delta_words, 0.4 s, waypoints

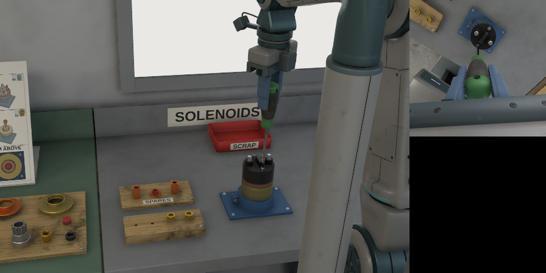R 144 449 1015, 0 100 0, 64 0 77, 31. Base. Camera 730, 1 47 88, 100 -3 0

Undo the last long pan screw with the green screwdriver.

R down 2 ccw 54 close 10 B500500500
